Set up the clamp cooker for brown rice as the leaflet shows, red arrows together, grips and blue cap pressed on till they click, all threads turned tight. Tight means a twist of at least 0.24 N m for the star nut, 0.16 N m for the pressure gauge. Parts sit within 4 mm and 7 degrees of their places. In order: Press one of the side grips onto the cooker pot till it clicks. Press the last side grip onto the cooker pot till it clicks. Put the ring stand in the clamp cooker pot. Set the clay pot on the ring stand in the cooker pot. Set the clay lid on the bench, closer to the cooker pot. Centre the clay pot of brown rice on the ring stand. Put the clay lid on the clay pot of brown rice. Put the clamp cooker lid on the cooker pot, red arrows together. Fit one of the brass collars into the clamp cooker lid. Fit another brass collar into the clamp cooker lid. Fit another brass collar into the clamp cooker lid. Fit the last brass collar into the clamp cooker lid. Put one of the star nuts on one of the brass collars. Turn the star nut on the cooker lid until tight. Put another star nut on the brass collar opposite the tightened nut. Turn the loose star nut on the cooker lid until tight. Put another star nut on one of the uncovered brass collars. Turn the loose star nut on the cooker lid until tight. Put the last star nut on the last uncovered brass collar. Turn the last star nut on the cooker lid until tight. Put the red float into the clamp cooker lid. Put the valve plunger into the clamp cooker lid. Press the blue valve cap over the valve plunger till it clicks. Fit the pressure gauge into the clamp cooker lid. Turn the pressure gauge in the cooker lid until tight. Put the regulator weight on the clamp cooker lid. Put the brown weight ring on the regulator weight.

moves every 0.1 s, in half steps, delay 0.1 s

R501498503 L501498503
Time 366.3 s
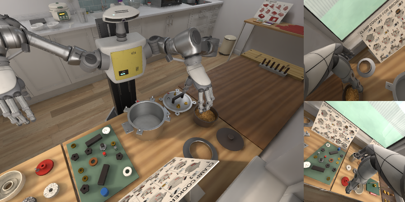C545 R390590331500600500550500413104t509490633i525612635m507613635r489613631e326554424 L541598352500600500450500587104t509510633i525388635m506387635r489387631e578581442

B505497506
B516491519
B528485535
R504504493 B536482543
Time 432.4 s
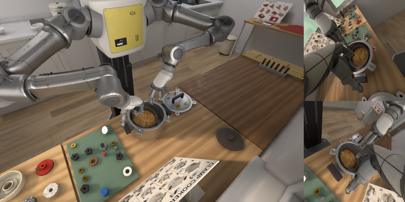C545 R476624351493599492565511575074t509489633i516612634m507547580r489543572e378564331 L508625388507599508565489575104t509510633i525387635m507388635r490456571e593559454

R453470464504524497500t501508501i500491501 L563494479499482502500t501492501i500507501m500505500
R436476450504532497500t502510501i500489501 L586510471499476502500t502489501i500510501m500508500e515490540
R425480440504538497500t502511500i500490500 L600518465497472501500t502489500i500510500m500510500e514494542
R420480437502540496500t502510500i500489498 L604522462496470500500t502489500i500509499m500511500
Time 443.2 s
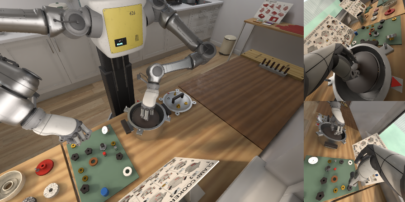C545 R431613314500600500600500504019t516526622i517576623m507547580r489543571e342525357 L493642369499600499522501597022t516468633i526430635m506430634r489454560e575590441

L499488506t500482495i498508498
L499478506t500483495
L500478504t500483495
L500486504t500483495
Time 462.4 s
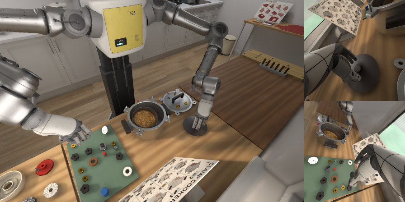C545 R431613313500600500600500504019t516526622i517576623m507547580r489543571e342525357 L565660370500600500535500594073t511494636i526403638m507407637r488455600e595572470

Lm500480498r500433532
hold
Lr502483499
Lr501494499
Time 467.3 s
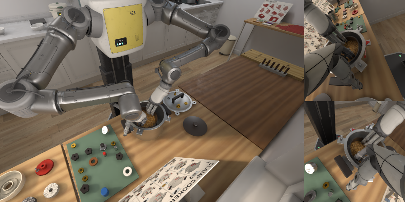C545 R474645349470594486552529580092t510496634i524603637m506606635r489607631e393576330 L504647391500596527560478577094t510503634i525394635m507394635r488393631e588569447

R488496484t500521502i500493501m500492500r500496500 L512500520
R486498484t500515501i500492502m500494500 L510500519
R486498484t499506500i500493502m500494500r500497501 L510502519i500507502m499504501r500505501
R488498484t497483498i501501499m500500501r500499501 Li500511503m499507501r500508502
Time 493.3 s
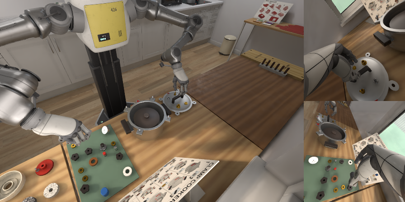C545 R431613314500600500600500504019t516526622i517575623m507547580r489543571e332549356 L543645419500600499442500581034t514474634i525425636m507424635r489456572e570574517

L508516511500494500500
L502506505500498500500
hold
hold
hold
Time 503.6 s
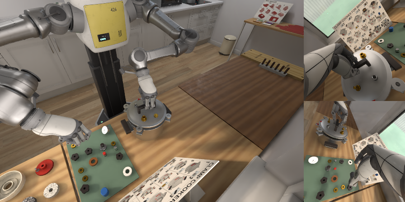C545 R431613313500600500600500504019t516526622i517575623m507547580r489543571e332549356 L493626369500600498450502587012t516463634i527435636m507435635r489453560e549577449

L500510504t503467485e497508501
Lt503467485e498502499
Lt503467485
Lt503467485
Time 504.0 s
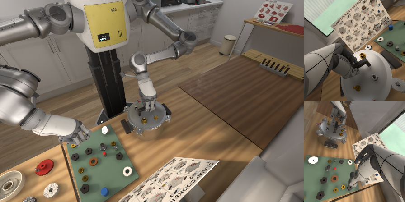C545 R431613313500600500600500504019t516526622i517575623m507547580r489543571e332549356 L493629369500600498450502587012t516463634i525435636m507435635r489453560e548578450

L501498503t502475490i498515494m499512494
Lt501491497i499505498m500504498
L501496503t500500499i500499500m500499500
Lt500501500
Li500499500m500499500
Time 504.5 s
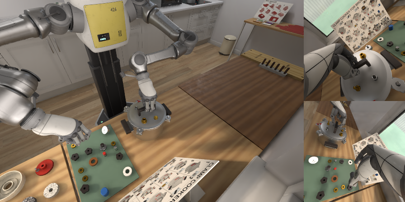C545 R431613313500600500600500504019t516526622i517575623m507547580r489543571e332549356 L493629368500600498450502587016t516466634i526434636m507433635r489453560e548578450

L500496504t500499500i500499500m500499500
Lt500501500i500497500m500497500
Lt499506500i500494500m500494500r500501503
Lt499510500i500492500m500492500r500503506
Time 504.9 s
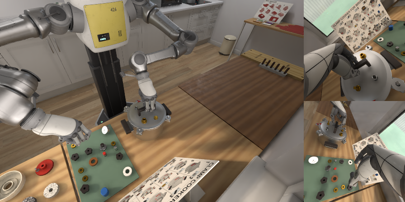C545 R431613313500600500600500504019t516526622i517575623m507547580r489543571e332549356 L493628369500600498450502587021t516467635i526431636m507430635r489453561e548578450

Lt499507500i500494500m500495500r500503507
Lt500503500r500502507
L501496503r500501505
R496506500 L501478503t500499500
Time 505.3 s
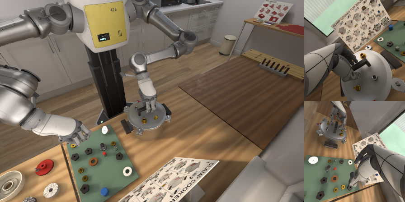C545 R431613313500600500600500504019t516526622i517575623m507547580r489543571e332549356 L493628369500600498450502587033t514474634i526425636m507425636r489457569e548578450

R488518496499502502500 L503456506500502500500i500501500r500500502
R483546493500502504500 L527446521500510500500e533458522
R478570491499502506500 L555446536500518500500e559450556
R477586488499502506500 L582462550502526501500e574454591
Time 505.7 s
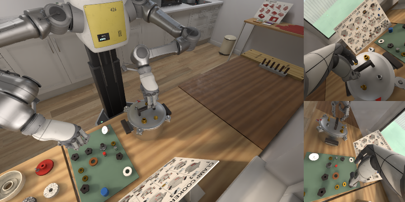C545 R427623311497600500600503503019t516526622i517575623m507547580r489543571e332553356 L498619372501600498456502590032t515473635i526426636m507425636r489457571e555571455

R476590485499504506500 L595478560502530501500e572460611
R475594487501504507500 L600488564502532501500e565460621
R474594486499502506500 L600488564502534501500e557456628
R473590488499502506500 L600488562502534501500e546448626
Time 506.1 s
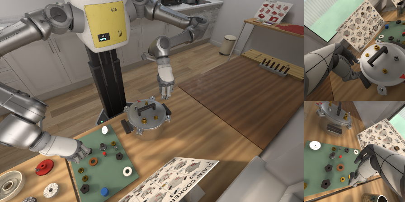C545 R422642308493600501600507501019t516526622i517575623m507547580r489543571e334562355 L518616384500600499478501597032t515473635i526426636m507425636r489457571e569562479

R476582490497504505500 L600488562502532501500e534444620
R483564493 L600488564500532500500e523440614
R493542496498502504500 L600486564500532500500
R496520500499500502500 L600488562502534501500
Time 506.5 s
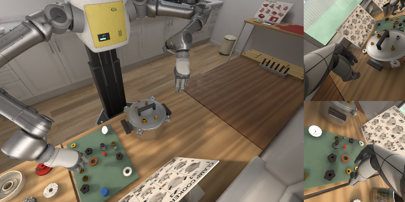C545 R418657306490599501599510499019t516526622i517575623m507547580r489543571e337569356 L538614396500600499501501600032t515473635i526426636m507425636r489457571e574550503

L600488562502532501500
R499498502 L597488561502532501500
L588490556500528500500
L566500542500522500500
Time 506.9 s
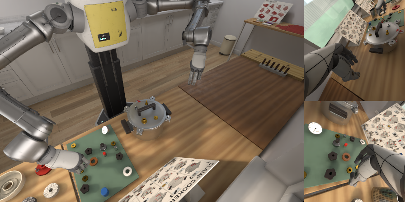C545 R418658306490599500599510500019t516526622i517575623m507547580r489543571e337570356 L558611408500600500524500597032t515473635i526426636m507425636r489457571e574537517

L541510526500514500500
L518510512
hold
hold
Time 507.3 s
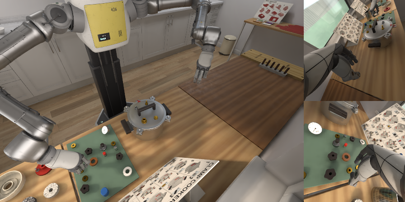C545 R418658306490599500599510500019t516526622i517575623m507547580r489543571e337570356 L564613411500600499530501595032t515473635i526426636m507425636r489457571e573536519

hold
hold
hold
L499500502
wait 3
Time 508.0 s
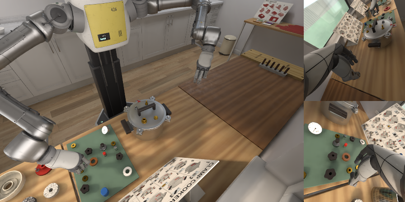C545 R418658306490599500599510500019t516526622i517575623m507547580r489543571e337570356 L564613411500600500530500595032t515473635i526426636m507425636r489457571e573537519

R502518501
R503538499
R503548499
R500542500t500502500i500498500
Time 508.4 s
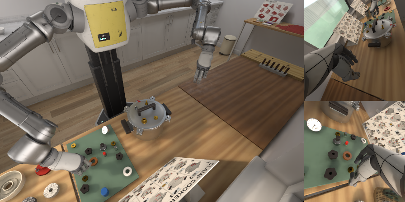C545 R419663305490599501599510500019t516526622i517575623m507547580r489543571e338573356 L564613411500600500530500595032t515473635i526426636m507425636r489457571e573537519

R499528502t501506500i501495500
R501512503t502509500i501492500 L499498502
R499502502t502511500i501490500
Rt500502499i500498499
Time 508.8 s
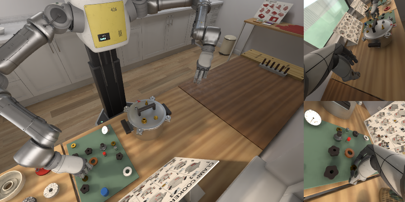C545 R419668305490599500599510500008t517533623i518568624m507547580r489543571e340577356 L564613411500600500530500595032t515473635i526426636m507425636r489457571e573537519

Rt500504498i500497498m500500499r500500499
Rt500503498m500500497r500501497
Rt501506499i501494499
Rt500506499m500500497r500501497
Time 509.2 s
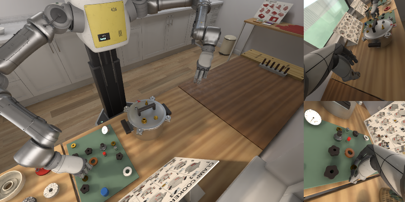C545 R419668305490599500599510500007t517534622i518568623m507547578r489544569e340577356 L564613411500600500530500595032t515473635i526426636m507425636r489457571e573537519

R501494503t500505499
R501486503t500505499
R503476504t500506499m500500499
R506464510t501507498i501494498m500500498r500500499
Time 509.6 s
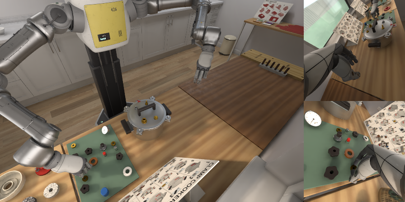C545 R419666305490599500599510499007t517534623i518567624m507547576r489545567e340576356 L564613411500600500530500595032t515473635i526426636m507425636r489457571e573537519

R520456526499500502500t501509497i501493497
R540452548499498502500 L498498504
R557448564499498502500t501510496i501491496m500501498r500500498
R565446573501498503500t501511496i502490496
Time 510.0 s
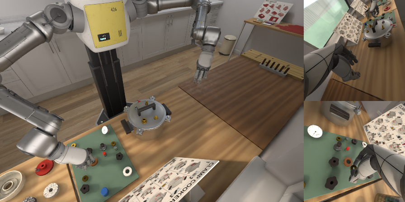C545 R426657314488599499599512500007t517534623i518567623m507547574r489545566e338571355 L564613411500600500530500595032t515473635i526426636m507425636r489457571e573537519

R566446576501498503500t501512496m500501498r500501498
R566446576t501513496i502489496r500501498e521492486
R566446576501496503500t501513495i502488495m500500498
R566444576t501514495i502487494
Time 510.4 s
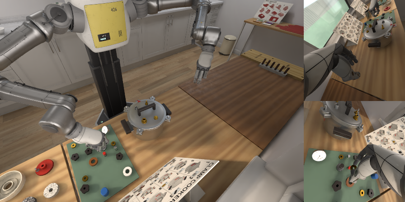C545 R440646329486599499599514502007t517534623i519567624m507548572r489546563e341569353 L564613411500600500530500595032t515473635i526426636m507425636r489457571e573537519

R568444577t501515495i502486494m500500498r500500499
R567446579501498503500t502516494i502486493
R568444577501496503500t502516494i502485493m500500498r500501498
R566446576t502517493
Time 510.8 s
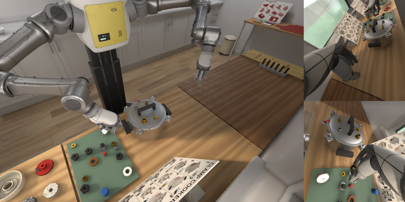C545 R454634345484599499599516504007t517534623i519567624m507548569r489546562e350571350 L564613411500600500530500595032t515473635i526426636m507425636r489457571e573537519

R566446576501498503500t502517493
R567450579501498503500t502517493m500501499r500500499
R569458580501496503500t502517493
R571468583t502517493
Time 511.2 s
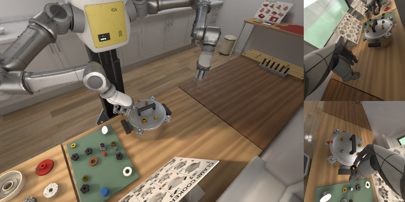C545 R469624360483598499598517505007t517534623i518567624m507549568r489546560e365574346 L564613411500600500530500595032t515473635i526426636m507425636r489457571e573537519

R573482584501498503500t502517493
R575496585499498502500t502517493
R575506585499496502500t502517493
R572510586t502517493
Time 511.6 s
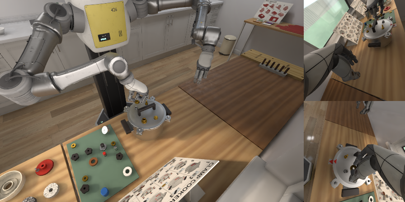C545 R485623378481598498598519507007t517534623i518567624m507549568r489546560e387580345 L564614411500600500530500595032t515473635i526426636m507425636r489457571e573537519

R570512582500498500500t502517493
R569514580500498500500t502517493
R556520566500498500500t502517493
R535526546500498500500t502517493
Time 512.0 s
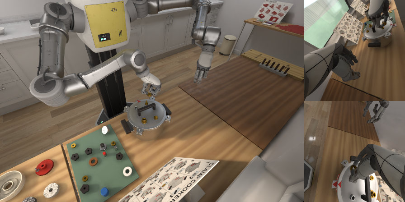C545 R498626392479598498597521509007t517534623i518567624m507549568r489546560e403584349 L564614412500600500530500595032t515473635i526426636m507425636r489457571e573537519

R516522522t502517493
R502510508t502517493
Rt502517493
Rt502517493
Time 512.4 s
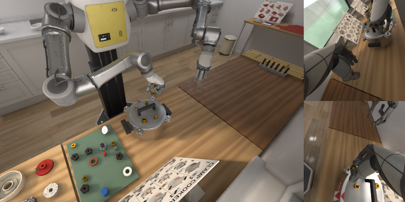C545 R501629396479598498597521509007t517534623i518567624m507549568r489546560e410588352 L564613411500600500530500595032t515473635i526426636m507425636r489457571e573537519

Rt502517493
Rt502517493
Rt502517493
R495498497t502517493
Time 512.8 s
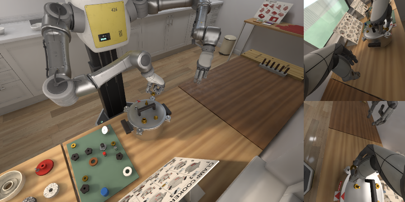C545 R501629396480598498597521509007t517534623i518567624m507549568r489546560e410588352 L564614412500600500530501595032t515473635i526426636m507425636r489457571e573537519

Rt502517493
Rt502517493
Rt502517493
Rt502517493
R497500501t502517493
R496506503t502517493
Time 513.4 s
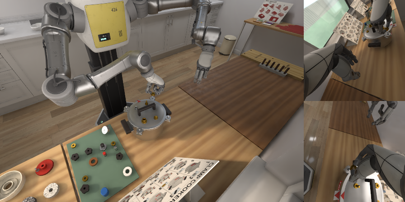C545 R501630396480598498597520509007t517534623i518567624m507549568r489546560e409588352 L564614412500600500530501595032t515473635i526426636m507425636r489457571e573537519

R495512504t502517493
R495518504t502517493
R495520502t502517493
R496520500t502517493
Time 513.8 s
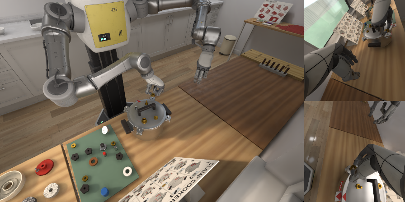C545 R501633397480598498597521509007t517534623i518567624m507549568r489546560e409590353 L564614412500600500530501595032t515473635i526426636m507425636r489457571e573537519

R496518500t502517493
R497512501t502517493
Rt502517493
Rt502518493
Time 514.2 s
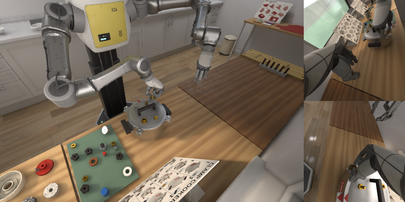C545 R501636397479598498597521509007t517534623i518567624m507549568r489546560e408591354 L564614411500600500530500595032t515473635i526426636m507425636r489457571e573537519

Rt502518493
R497498501t502517493
R497504501t502517493
R497510501t501513495i502488495
R497508501t500505499i500496499
Rt500499500i500501500
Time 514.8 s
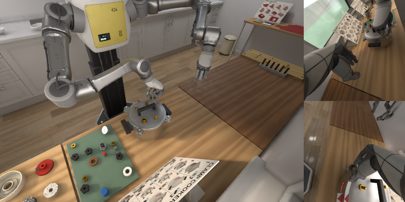C545 R501638397480598498597520509007t517534623i518567624m507549568r489546560e408592354 L564614411500600500530500595032t515473635i526426636m507425636r489457571e573537519

hold
Rt500499500i500502500
Rt500499500
Rt499496500i499503500m500500501r500500501
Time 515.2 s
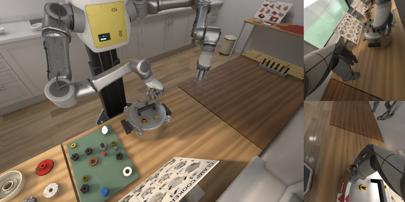C545 R501638397480598498597520509009t517533623i518569624m507549568r489546560e408592354 L564614412500600500530501595032t515473635i526426636m507425636r489457571e573537519

Rt499493499i499506500m500499505r500498505
Rm500499506r500499506
Rm500500506r500499506
Rm499500506r500499506
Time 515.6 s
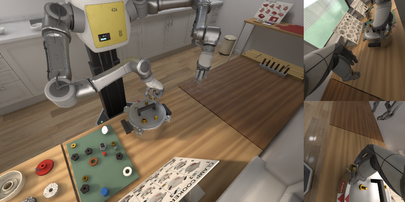C545 R501638397480598498597520509018t516527622i517574624m507548574r489545566e408592354 L564614411500600500530501595032t515473635i526426636m507425636r489457571e573537519

Rm499499506
Rr500499503
hold
Rm500500501
Rr500500501
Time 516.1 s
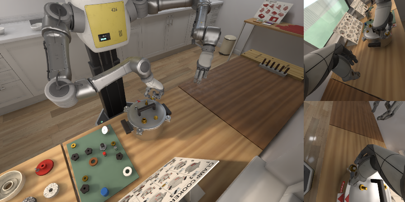C545 R501638397480598498597520509018t516526622i517575624m506547580r489543571e408592354 L564614411500600500530501595032t515473635i526426636m507425636r489457571e573537519

hold
R496494498
R495478497
R490458493500496500500i500501500
R473444474500486500500
R451442451501474498500e447434458
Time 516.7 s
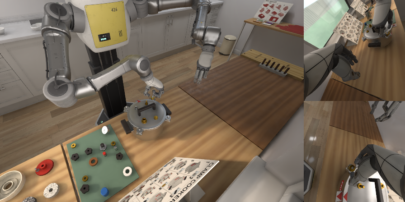C545 R500632395480598497597520511019t516526622i517575624m506547580r489544572e406587351 L564614412500600500530501595032t515473635i526426636m507425636r489457571e573537519

R433452430502466496500e421432458
R424466421502462496500
R420480417502460496500
R421488415503458499500
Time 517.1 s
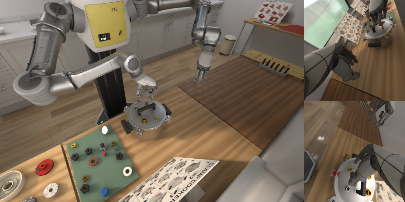C545 R488624383483598494593518531019t516526622i517576624m506547580r489544572e392577345 L564613411500600500530501595032t515473635i526426636m507425636r489457571e573537519

R421496415503460499500
R424502417503460499500
R425518419503460499500
R428534423504460497500
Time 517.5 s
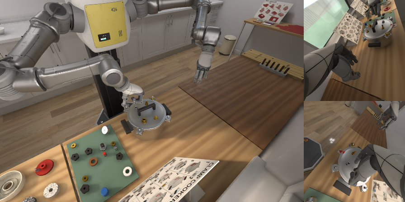C545 R471623364488599490578516560019t516526622i517576624m506547580r489544572e371566343 L564613411500600499530501595032t515473635i526426636m507425636r489457571e573537519

R430552427504460497500
R435562431503460499500
R439572436502460501500
R446576444503460499500
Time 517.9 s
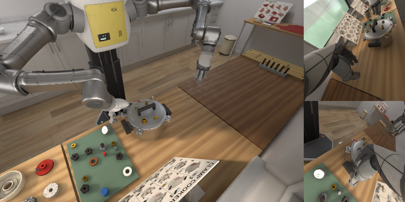C545 R457635349493599489558513580019t516526622i517576624m506547580r489544572e364569345 L564613411500600500530500595032t515473635i526426636m507425636r489457571e573537519

R456584454503462499500
R466586466502464501500
R481574481500474500500
R489554492498486499500
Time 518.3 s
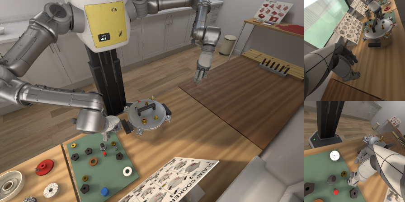C545 R449652340496599491535510593019t516526622i517576624m506547580r489544572e367576346 L564613411500600500530500595032t515473635i526426636m507425636r489457571e573537519

R494528499497494501500
hold
hold
hold
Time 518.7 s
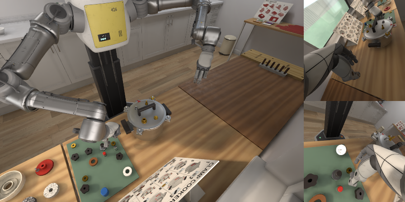C545 R448658339497599490531511594019t516526622i517576624m506547580r489544572e368578347 L564613411500600500530500595032t515473635i526426636m507425636r489457571e573537519

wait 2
L497498501
R501498503
L497498501
hold
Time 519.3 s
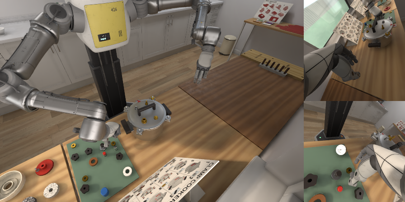C545 R449658339496599490531511594019t516526622i517576624m506547580r489544572e368578347 L564613411500600500530500595032t515473635i526426636m507425636r489457571e573537519

hold
R497518501
R497538501
R499548502
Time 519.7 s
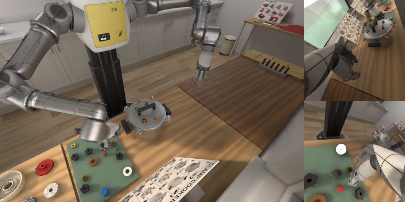C545 R449661339496599490531511594019t516526622i517576624m506547580r489544572e369581347 L564613411500600500530500595032t515473635i526426636m507425636r489457571e573537519

R499542502t500502500i500498500
R499528502t501505500i501494500
R499514502t501509500i501491500e509502500
Rt502511500i501489500
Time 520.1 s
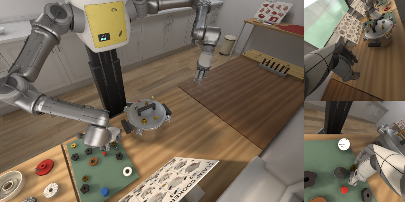C545 R449668339496599490531511594012t516531622i518571624m506547580r489544572e370584348 L564613411500600500530500595032t515473635i526426636m507425636r489457571e573537519

R497500501500500500500t500502499i500497499
R497500501t500504498i501495497m500500498r500500498
Rt500504498m500500497r500500497
Rt501506499i501494498r500500497
